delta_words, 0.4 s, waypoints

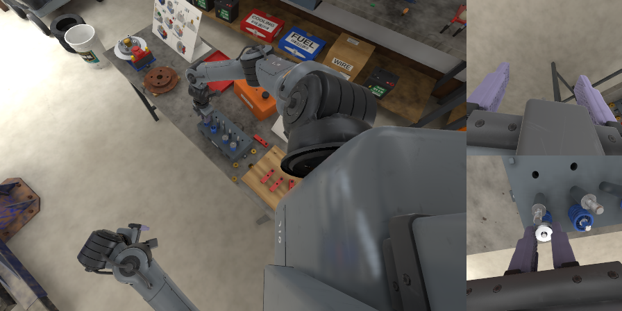R -140 884 561, 0 100 -1, 71 -1 -71, 23. L -301 718 -23, 0 100 0, 9 0 100, 94. Base. Head -85 68. Camera 1020, 0 93 38, 100 0 0

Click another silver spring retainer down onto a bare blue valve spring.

R down 14 tipaway 0 close 23 L right 0 B500500500
